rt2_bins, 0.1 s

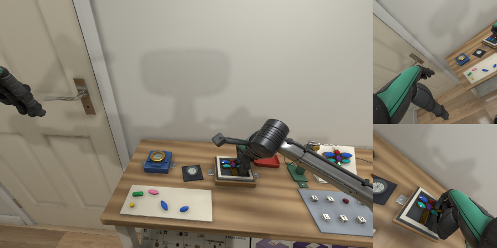R 584 -132 27, 0 0 -100, 100 -4 0, 5, tips 17 32 106, 18 60 108, 7 44 66, -10 42 58, -22 41 53. L 380 300 297, 0 0 -100, -100 0 0, 96, tips 15 12 123, 21 -106 124, 4 -106 125, -13 -107 122, -28 -104 102. Base. Camera 182 7 434, 85 7 -52, 7 -100 -1

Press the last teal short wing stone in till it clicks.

0 128 128 131 128 128 128 244 128 129 128 128 127 128 128 128 130 128 127 131 128 127 130 128 128 128 128 128 128 0 128 128 128 128 128 128 128 128 128 128 128 128 128 128 128 128 128 128
